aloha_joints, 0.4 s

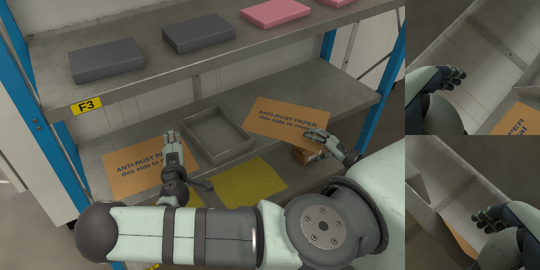R joints 29 51 76 91 -74 -4 -124, 456 -203 540, 80 32 -50, 47 19 86, 81, tips 13 -16 101, 18 88 105, 4 87 105, -11 89 102. L joints 103 62 24 114 -47 23 -98, 538 243 665, 62 -25 -75, -71 23 -67, 81, tips 13 24 95, 18 -103 96, 3 -103 97, -11 -104 93. Torso joints 479. Camera -69 429 1336, 66 -29 -69, -46 -89 -6
[1.801, 1.086, 0.424, 1.995, -0.812, 0.403, -1.708, 1.00, 0.013, 0.024, 0.095, 0.018, -0.103, 0.096, 0.003, -0.103, 0.097, -0.011, -0.104, 0.093, 0.504, 0.897, 1.324, 1.586, -1.297, -0.073, -2.159, 1.00, 0.013, -0.016, 0.101, 0.018, 0.088, 0.105, 0.004, 0.087, 0.105, -0.011, 0.089, 0.102, 0.479]

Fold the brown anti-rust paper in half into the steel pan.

[1.801, 1.085, 0.424, 1.995, -0.812, 0.403, -1.707, 1.00, 0.013, 0.024, 0.095, 0.018, -0.103, 0.096, 0.003, -0.104, 0.097, -0.011, -0.104, 0.093, 0.236, 0.814, 1.755, 1.284, -1.364, -0.284, -1.992, 0.77, 0.013, -0.002, 0.104, 0.018, 0.071, 0.105, 0.004, 0.069, 0.105, -0.010, 0.072, 0.102, 0.479]
